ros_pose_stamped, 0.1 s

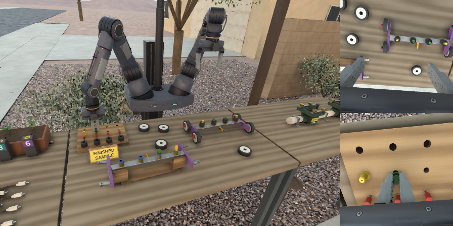R 303 -453 48, 0 0 -100, -1 100 0, 11. L 430 112 408, 0 0 -100, 0 100 0, 110. Base. Camera 1260 -419 641, -82 34 -47, 35 93 6
right_pose: {position: {x: 0.3032, y: -0.4530, z: 0.0480}, orientation: {x: 0.003, y: -1.000, z: -0.002, w: 0.002}}
right_gripper: {position: 0.0107}
left_pose: {position: {x: 0.4300, y: 0.1125, z: 0.4080}, orientation: {x: 0.000, y: -1.000, z: 0.000, w: 0.001}}
left_gripper: {position: 0.1100}
base: {forward: 0.0000, left: 0.0000, turn_left: 0.000}

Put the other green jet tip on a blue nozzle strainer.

right_pose: {position: {x: 0.3183, y: -0.4459, z: 0.0772}, orientation: {x: 0.003, y: -1.000, z: -0.001, w: -0.001}}
right_gripper: {position: 0.0074}
left_pose: {position: {x: 0.4298, y: 0.1124, z: 0.4079}, orientation: {x: 0.000, y: -1.000, z: 0.000, w: 0.000}}
